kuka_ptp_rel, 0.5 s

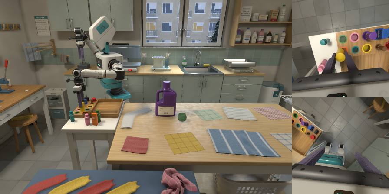R joints 150 27 -100 100 -35 99 -107, 293 -84 386, 0 0 -100, 0 -100 0, 128. L joints 92 76 -87 99 -89 95 -7, 429 438 110, 1 1 -100, -50 -86 -1, 36. Torso joints 373. Base. Camera 620 1790 681, -46 -81 -37, -87 49 0

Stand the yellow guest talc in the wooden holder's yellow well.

L: PTP_REL {A1 -0.92, A2 1.62, A3 1.63, A4 17.70, A5 1.53, A6 0.17, A7 16.14}
L: GRIP(32.7)
